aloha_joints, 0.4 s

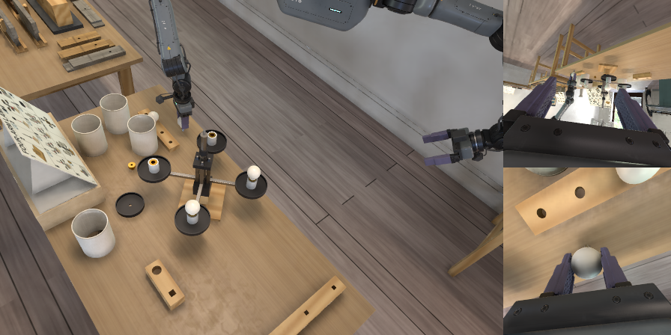R joints 62 61 -123 96 -33 -18 -17, 301 -396 64, 0 0 -100, -70 -72 0, 43. L joints 106 93 -129 83 -72 53 -6, 312 499 350, 7 -78 -62, 100 9 0, 94. Torso joints 561. Base. Camera 1275 128 1145, -62 -13 -77, -34 93 12
[1.851, 1.620, -2.255, 1.456, -1.253, 0.930, -0.109, 1.00, 1.086, 1.071, -2.141, 1.672, -0.578, -0.313, -0.294, 0.46, 0.561, 0.000, 0.000, 0.000]

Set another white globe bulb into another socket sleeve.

[1.851, 1.621, -2.255, 1.458, -1.252, 0.929, -0.107, 1.00, 1.242, 1.095, -2.153, 1.824, -0.734, -0.343, -0.652, 0.35, 0.561, 0.000, 0.000, 0.000]
